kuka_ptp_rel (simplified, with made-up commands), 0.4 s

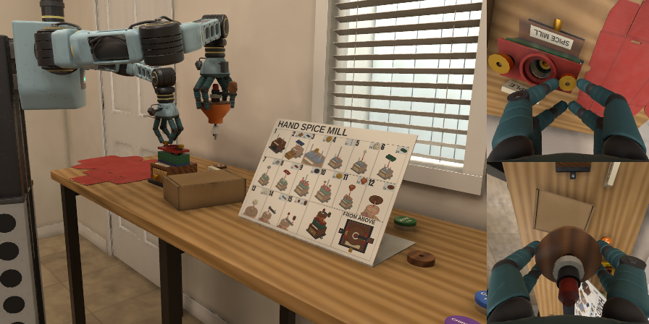R joints 92 40 -79 96 -87 102 -147, 490 -157 302, 0 0 -100, 92 39 0, 76, tips 19 -45 131, 19 47 131, -19 47 131, -19 -45 131. L joints 84 48 -97 121 -104 84 -155, 400 153 154, 6 5 -100, -65 76 0, 24, tips 19 20 131, 19 -20 131, -19 -8 127, -19 8 127. Torso joints 819. Base. Camera 148 -1403 406, 32 92 -21, 95 -33 1

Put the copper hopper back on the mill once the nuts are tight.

R: GRIP(61.4)
L: PTP_REL {A1 -3.41, A2 0.32, A3 3.69, A4 0.09, A5 2.20, A6 3.95, A7 49.11}
L: GRIP(28.7)
L: SET_thumb({thumb_x -1.0, thumb_y 0.2, thumb_z 0.1})
L: SET_index({index_x 0.0, index_y 0.0, index_z 1.0})
L: SET_middle({middle_x 0.0, middle_y -8.7, middle_z 2.5})
L: SET_ring({ring_x 0.0, ring_y 8.7, ring_z 2.6})
